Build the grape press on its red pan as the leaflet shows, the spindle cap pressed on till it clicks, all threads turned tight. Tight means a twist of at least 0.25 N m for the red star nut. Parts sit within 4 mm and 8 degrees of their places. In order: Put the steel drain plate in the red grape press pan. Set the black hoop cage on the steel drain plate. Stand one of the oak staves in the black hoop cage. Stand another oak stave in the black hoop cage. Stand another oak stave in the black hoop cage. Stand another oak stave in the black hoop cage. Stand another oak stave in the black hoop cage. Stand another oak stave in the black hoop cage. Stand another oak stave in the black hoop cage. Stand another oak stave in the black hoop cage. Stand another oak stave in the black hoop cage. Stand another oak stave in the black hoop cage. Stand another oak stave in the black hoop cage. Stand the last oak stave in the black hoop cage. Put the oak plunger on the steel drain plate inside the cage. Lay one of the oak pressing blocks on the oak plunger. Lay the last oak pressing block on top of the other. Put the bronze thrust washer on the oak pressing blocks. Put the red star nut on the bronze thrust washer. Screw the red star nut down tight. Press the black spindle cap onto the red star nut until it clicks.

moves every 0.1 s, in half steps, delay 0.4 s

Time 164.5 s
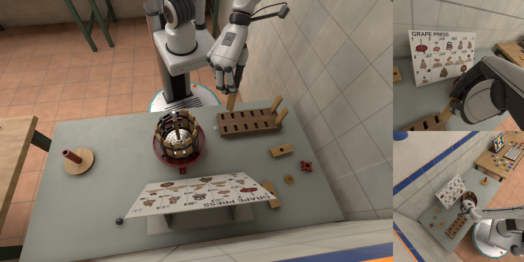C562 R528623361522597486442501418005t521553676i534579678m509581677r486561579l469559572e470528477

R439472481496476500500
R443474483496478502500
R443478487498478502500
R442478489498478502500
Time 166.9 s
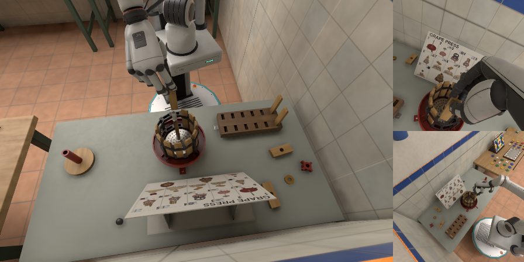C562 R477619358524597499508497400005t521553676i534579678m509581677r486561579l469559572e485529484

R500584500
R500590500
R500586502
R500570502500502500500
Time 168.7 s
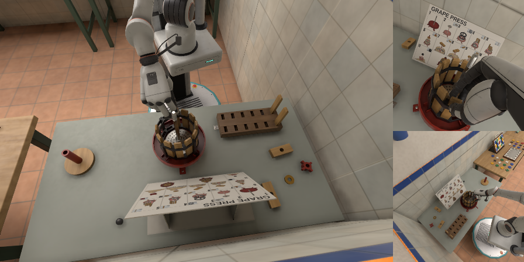C562 R477653358524597499508497400011t521551677i534582678m509584678r486561579l469559572e479526465

R498466500m500499500r500499506l500499505
R502438498500498500500r499500505l500500504
R506412498m500499500r500500503l501500502
R514400501500494500500r500499504l501500502
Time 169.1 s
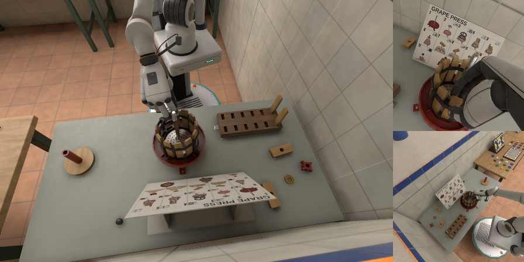C562 R477652358524597499508497400026t521543677i533590678m509591678r486558585l469557578e479526466

R530396505500488500500r500500503l501500502
R550410510502480500500r500499502l500500502
R573438513502470498500
R589470516502464498500l501499501
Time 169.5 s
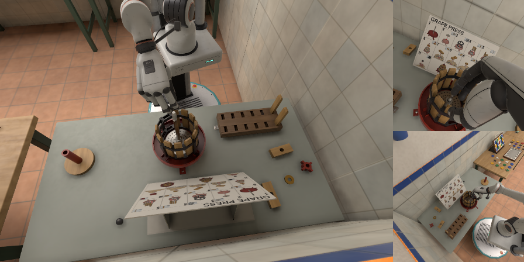C562 R478634358524597499509496401025t521543677i533590678m509589678r486558592l470556582e483527478

R597500517502460498500
R599522519502460498500
R599534519502460496500
R599536521502460496500
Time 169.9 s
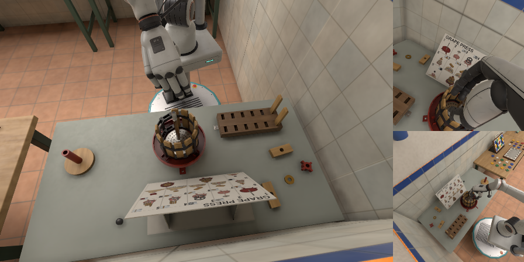C562 R492620361523597504529497404025t521543677i533590678m509589678r486557594l470556584e483529485

R599538521502460496500
R601538521500460498500
R599536519500462498500
R603536519500462496500
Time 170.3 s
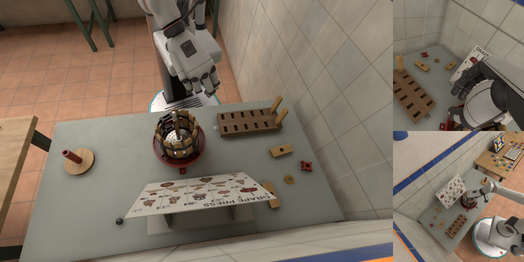C562 R511625365520597511552499415025t521543677i533590678m509589678r486557594l470555585e480528480

R599538521502462496500
R601538521500462496500
R599538521500462496500
R601538523500462498500
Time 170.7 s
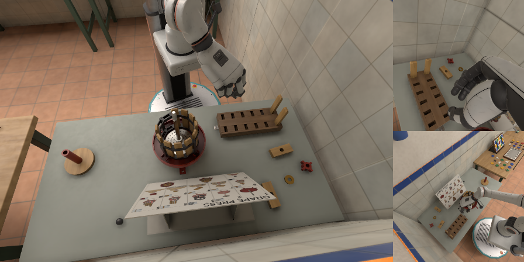C562 R534633369515597518577500437025t521543677i533590678m509589678r486557594l470555585e479526465

R603538523500462498500
R601536523500462496500
R599538521502460496500
R599538521500462498500
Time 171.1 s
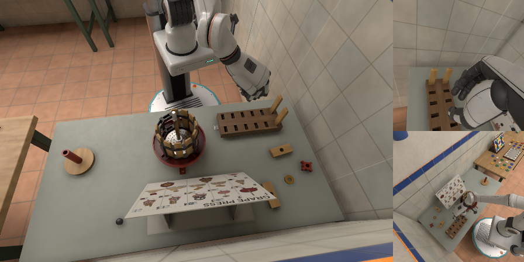C562 R553640373509597522591501458025t521543677i533590678m509589678r486557594l470555585e483527454

R601538523500462498500
R595534522500464496500
R579530518500470496500
R555522515500480496500
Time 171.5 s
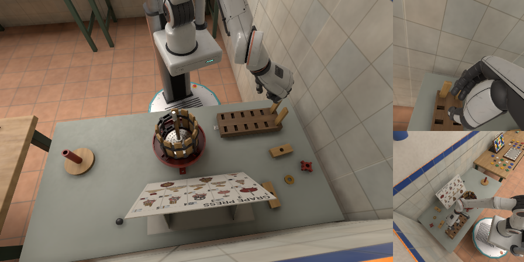C562 R576648378501597525599502490025t521543677i533590678m509589678r486557594l470555585e497533436

R528512509500490496500
hold
hold
hold
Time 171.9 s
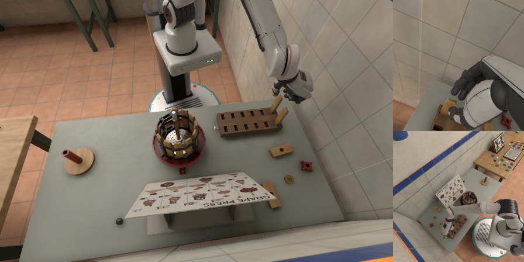C562 R593654381495597524599502512025t521543677i533590678m509589678r486557594l470555585e509541427

R500520502502502498500t500505500i500494500m500495500
R498538504504502498500
R498548506t500505500i500493500m500495500
R498538504t500505500i500493500m500495500
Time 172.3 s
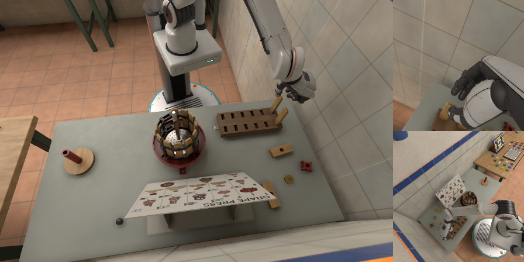C562 R594654382496597524599501514025t521543677i533590678m509589678r486557594l470555585e510541426

R498524502t500504500i500493500m500495500
Rt500505500i500493499m500495500
Rt500502499i500497499m500499499
Rt501512496i499494497m500496497r500501498l500501498
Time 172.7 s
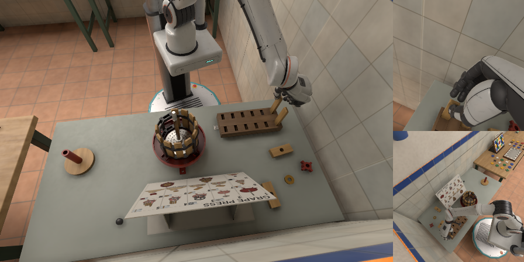C562 R594663383497596526599500513012t521549677i533582679m509583678r486557594l470555585e512544423

Rt502522492i498490496m499491495r500500496l500500496
Rt503528489i497487494m499488494r500500496l501500496
Rt504527490i497487495r500500496l501501496
Rm499487494r500500496l501501496
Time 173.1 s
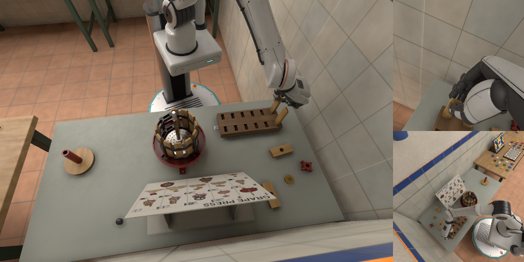C562 R594664383497596526599500513008t521550677i534578678m509581678r486557593l470556584e512544423

R500498500i497486495r500500496
R500478500r500501496l500501497
R498454500r500501496l500501497
R494444500
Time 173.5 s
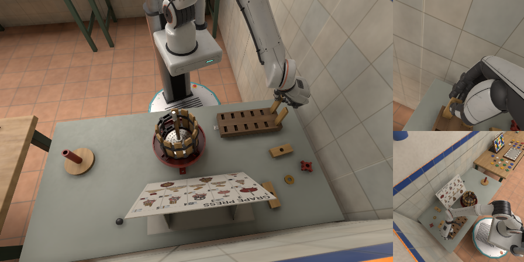C562 R594664383497596526599500513006t521552676i534578678m509580677r486557588l470557578e512544423

R484448497500502500500r499501497l500501497
R460450492500510500500
R435452485500516500500
R417456480502520500500r500502499l500501499
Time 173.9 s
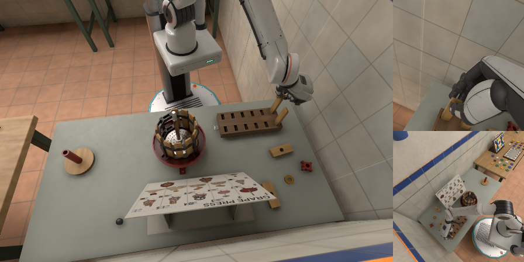C562 R594655382497597526599499513006t521552676i534578678m509580677r487557583l470558575e509542426

R407460478502520502500
R403462477500520502500
R401462475500522502500r499502499
R403466475502522502500
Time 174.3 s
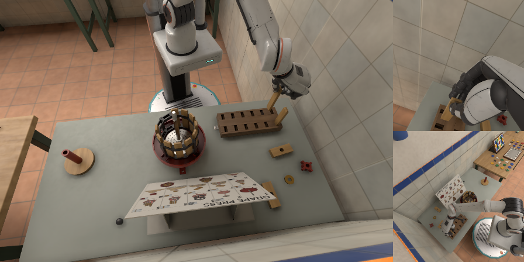C562 R582645380501597526600499502006t521552676i534578678m509580677r486559581l469559573e500535433

R401466475502522502500
R401466477502522502500
R403466477502522504500
R403466477502522504500
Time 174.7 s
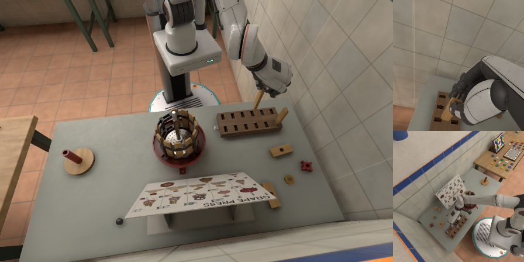C562 R561636375505597525599498485006t521552676i534578678m509580677r486561580l469560572e488530443

R401466475500522502500
R401466475500522502500
R401466477502522504500
R403466477502522504500
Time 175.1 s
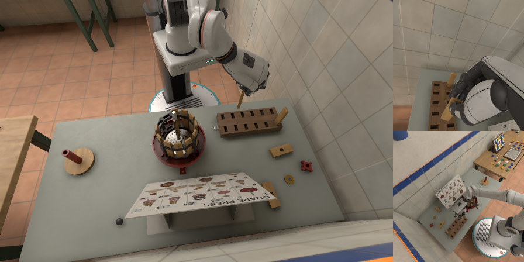C562 R540628370510596525595499468006t521552676i534578678m509580677r485561580l469560572e482527452

R403466475500522502500
R403466475500522502500
R399466475502522502500
R401466475502522502500
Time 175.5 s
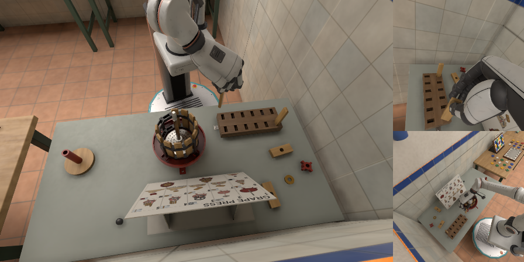C562 R519620365514596522588499452005t521552676i534578678m509580677r485561580l469560572e479527459

R401468475502522504500
R401470475502522504500
R399476475502522502500
R403490477500522502500
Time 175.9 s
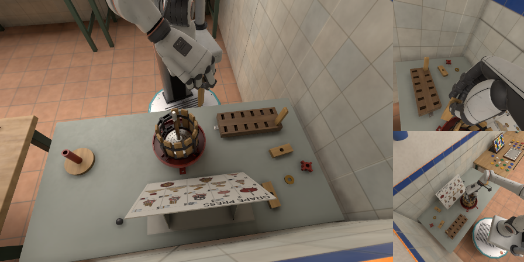C562 R498612360518596520578498437005t521552676i534578678m509580677r485561580l469560572e478527461

R413508480500520502500
R437526485500514502500
R464536490500508502500
R488528495
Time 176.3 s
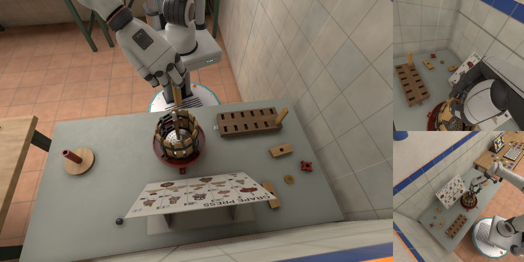C562 R477607355521596517566499425005t521552676i534578678m509580677r485561580l469560572e476527459

hold
hold
hold
R498524504500510500500t505526490i496485494m499488495
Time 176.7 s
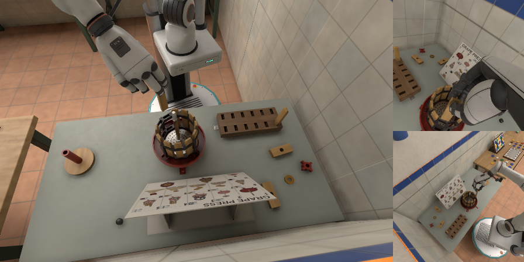C562 R468612353522596515561499420005t521552676i534578678m509580677r485561580l469560572e474527455

R498548508500518500500
R500556508
R502552504498506500500
R500548500
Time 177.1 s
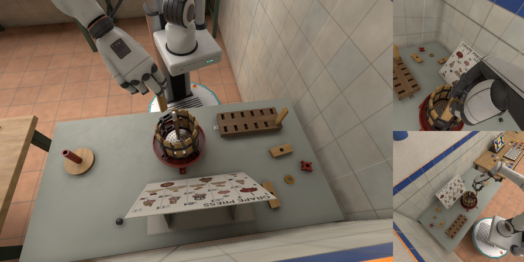C562 R468613353521597515560499420005t521552676i534578678m509580677r485561580l469560572e474527456

R500550500
R500566500
R502584500
R502590500
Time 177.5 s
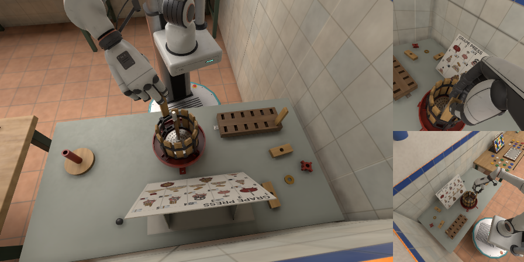C562 R468625354523596513553499415005t521552676i534578678m509580678r485561580l469560572e474527456

R502586502
R500570502
R500552500
R500530502
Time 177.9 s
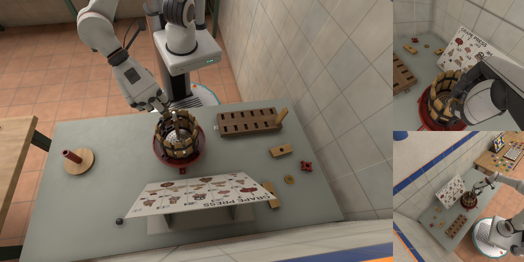C562 R468641353523596513554499416005t521552676i534578678m509580678r485561580l469560572e471528449

hold
hold
R500504500
Rt504520493i497489496m499491496
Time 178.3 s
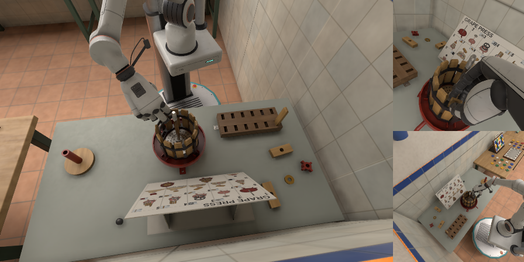C562 R468653353523596513553499416005t521552676i534578678m509580678r485561580l469560572e468530443

Rt501507498i499496499m500497499
Rt500499500i500501500m500501500
R500506500t500499500i500501500m500501500
Rt500499500i500502500m500502500
Rt500498500i500502500m500502500
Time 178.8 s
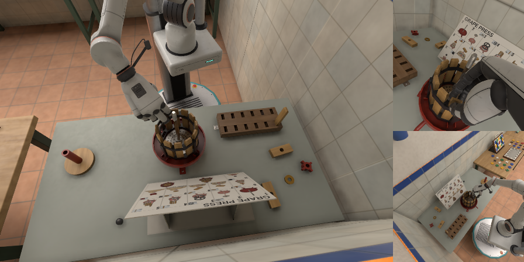C562 R468653353523596513553498415006t521552676i533578678m509580678r485561580l469560572e468530443

Rt500495500i500507500m500506500r500499502l500499502
R500498500t500492500i500509500m500507500r500500505
R500478500t500496500r500498505l501497507
R500454500r501495506l501499504
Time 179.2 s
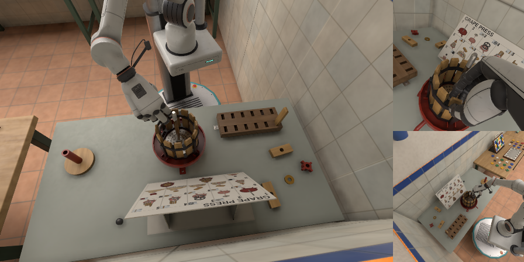C562 R468653353523596513553498415011t521549676i534580679m509582678r485561580l469560572e468530443

R502426500r500497506l501498507
R504408500502498500500r500498505l501499506
R512400503502496500500l501498504
R518396501500494500500r500500503l501500502
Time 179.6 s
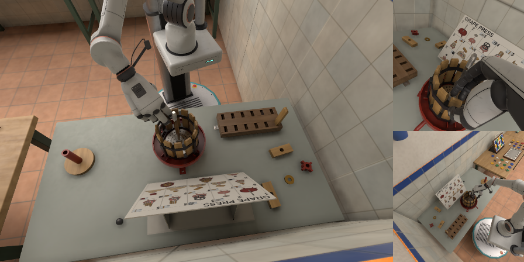C562 R468650353523597513553498415025t521543676i534589679m509589678r486559585l469557577e469529446

R534402504500492500500l501500501
R550410504502488498500r500501502
R572432505502482498500l500500501
R588456508502476498500
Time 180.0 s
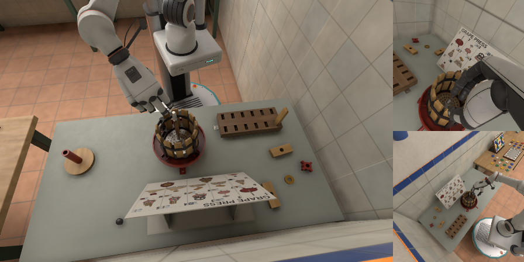C562 R470630353522597513555499416025t521543676i534590679m509589678r486556591l470555583e475527456

R600488509502474498500
R606510509502474498500
R606528511500474498500
R606534511500474498500
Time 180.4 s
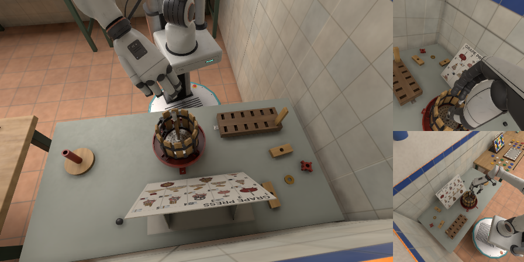C562 R482612355520597515563499423025t521543676i534590679m509589678r486557593l470555585e478527461

R604536511500474498500
R604536511500474498500
R606536511500474498500
R604536511498474498500
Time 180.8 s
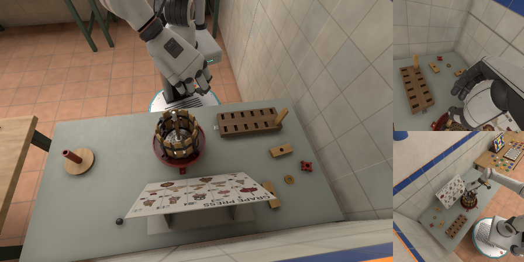C562 R504614357516597520577500437025t521544676i534590679m509589678r486557593l470555585e478527459

R604536511498474498500
R604536511500474498500
R604536511500476496500
R602536511498476496500
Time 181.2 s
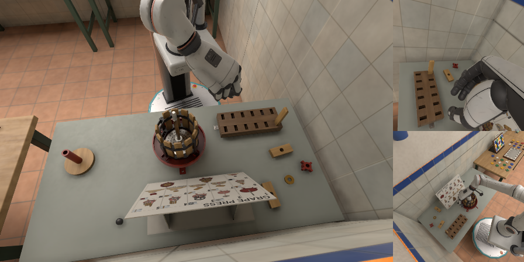C562 R526621359511597523588501453025t521544676i534590679m509589678r486557593l470555585e480528451

R604536511498474498500
R604536511498474498500
R606536511500476496500
R602538511500476496500
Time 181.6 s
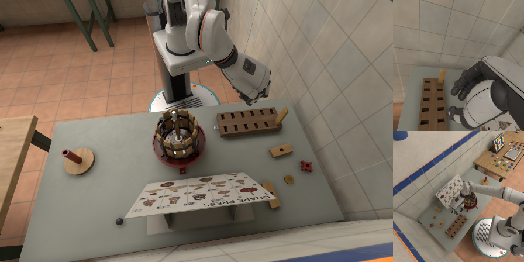C562 R548628361506597525596501471025t521544676i534590679m509589678r486557593l470555585e487530440

R602542511498476498500
R598548513498476498500
R590556512500478496500
R580566510500480496500
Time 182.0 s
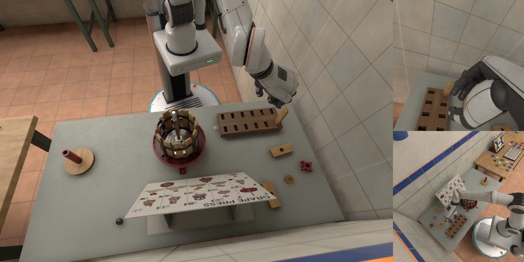C562 R570635363501597526600501491025t521544676i534590679m509589678r486557593l470555585e497536429

R556566507498486498500
R530558503498494498500
R510536500
R502516500
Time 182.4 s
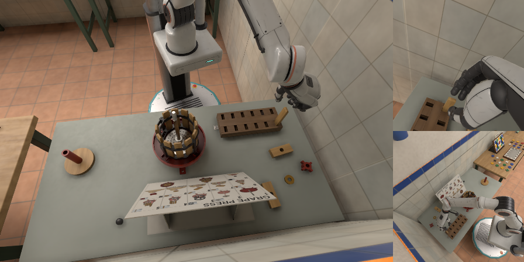C562 R590645365496597526600502509025t521544676i534590679m509589678r486557593l470555585e510546419

hold
hold
R496516502502500498500t500502500i500496499m500498500
R496532502502500496500t500504500i500493499m500495500
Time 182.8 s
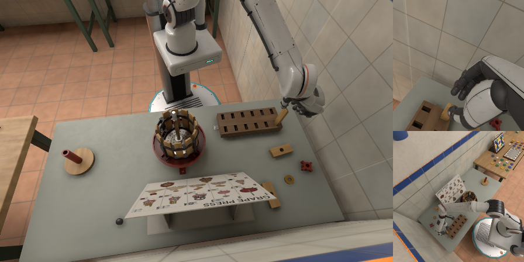C562 R596655365495597525599502514025t521544676i534590679m509590678r486557593l470556585e514550416

R496542502t500504500m500495500
R498538500t500504500i500496500m500495500
R500524500t500504500i500496500m500495500
Rt500504500i500496500m500495500
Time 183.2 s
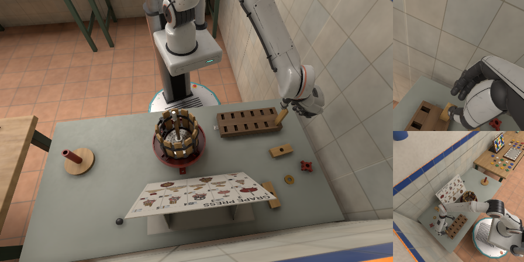C562 R596657365496597526599500514022t521545676i534587678m509588678r486557593l470556585e514551415

Rt500504500i500496500m500495500
Rt500501500i499500500m500499500
Rt501510496i499496498m500496497r500501498l501500498
Rt502521493i498491497m499491495r500500496l501500496
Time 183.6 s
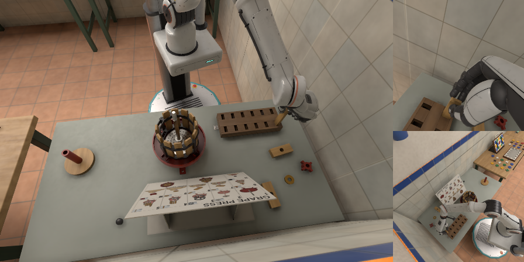C562 R596663365497597526599499514010t521550676i534581678m509581678r486557593l470556585e515553413

Rt503526490i498488495m499488493r500500496
Rm499488494r500500496l501501496
R498496500t503525491i497487495m499487494r500500496l501501496
R498476500r500501496
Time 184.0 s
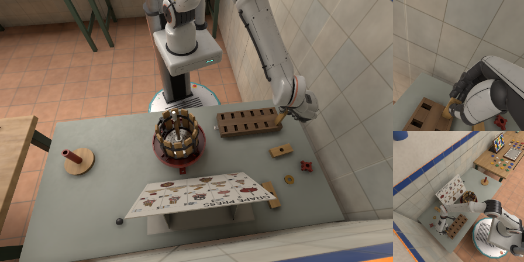C562 R596663365497597526599499514007t521551676i533580678m509580678r486557592l470556584e515553413

R496450500r500501496l500501497
R490426502r499501496l500501497
R476412501500502500500
R450416504500506500500i498487495r499501497l500501497
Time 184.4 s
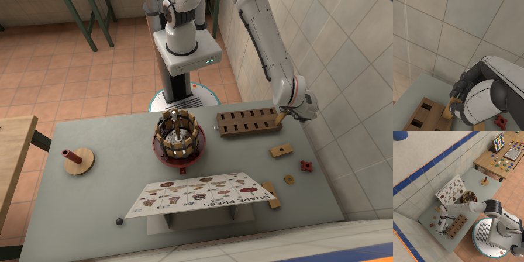C562 R596662365497597526599499514006t521552676i533579678m509579677r486557587l470557578e514552414

R426430505502508502500
R410446504502508502500
R400456503502510502500r500502499l500501499
R394466503502510500500
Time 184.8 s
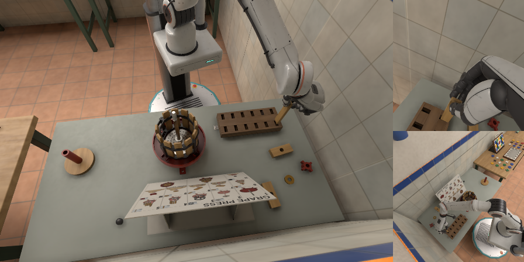C562 R593646365498597525599499512006t521552676i533579678m508579677r486558582l470558575e508544421

R394470503502510502500
R394472501502510502500r500502499
R396472497502510502500
R394472493502510502500
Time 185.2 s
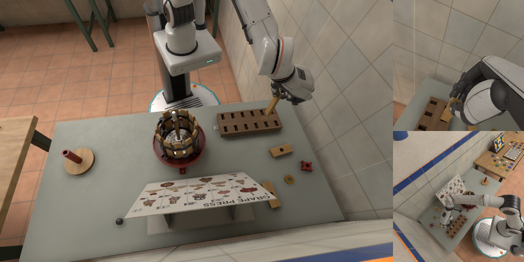C562 R573634366500597525600499504006t521552676i533579678m508579678r486559580l469559573e496535430

R394472491502510504500
R394472489502510504500
R395472485502510502500
R395472481502510502500
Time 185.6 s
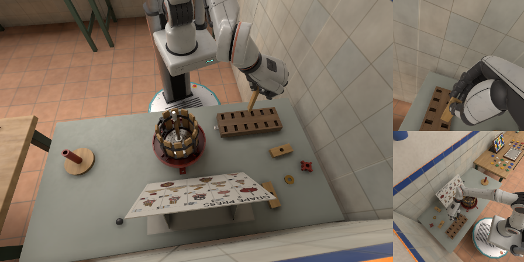C562 R551628366503597525600498496006t521552676i533579678m508579678r486561579l469560572e486531439

R397474479502510504500
R397472477502510504500
R399472475502510502500
R399474473502510502500
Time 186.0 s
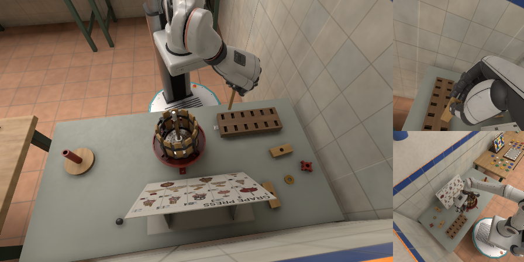C562 R528621364505597525599498487006t521552676i533579678m508579678r486561579l469560572e481529444

R399474471502510502500
R397472467502512502500t502525490
R399476467502510504500
R398478465502510504500
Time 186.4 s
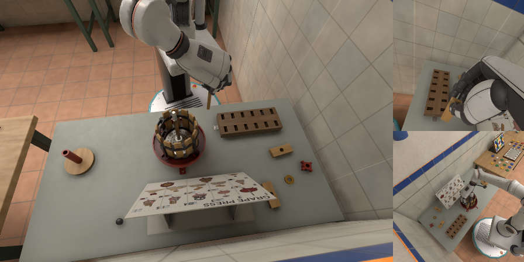C562 R507614359507597524598498479006t521552676i533579678m508579678r486561579l469560572e477529444

R400484465502510502500
R401498467500510502500
R409514470500510502500
R437530479500508502500
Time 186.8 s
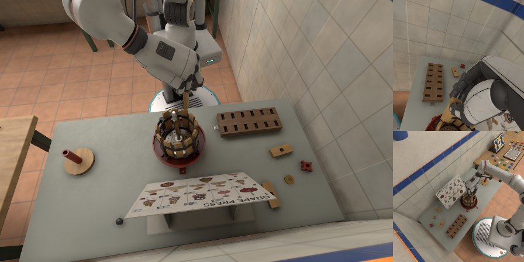C562 R485608353509597524596499471005t521553676i533579678m508579678r486561579l469560572e471531439

R465540488
R486528495
hold
hold
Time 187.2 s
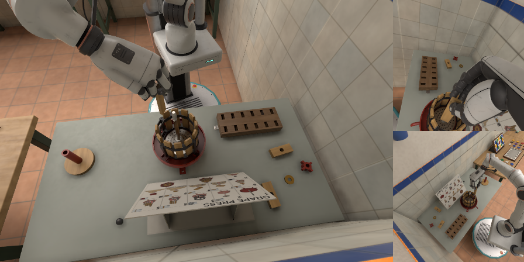C562 R465608346511597524593498463005t521553676i533579678m508579678r486561579l469560572e465534432

hold
R500516504500496498500
R500530506502492494500
R500544504502494494500
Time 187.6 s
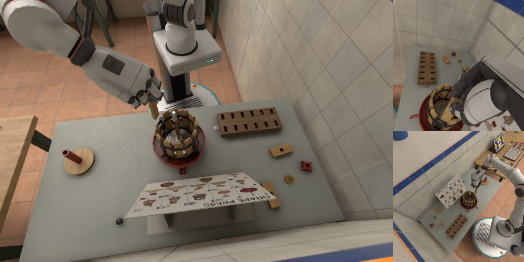C562 R462612345510597524593499462005t521553676i533579678m508579678r486561579l469560572e464535430

R500550502
R502546502t501524491
R500538500
R500542500
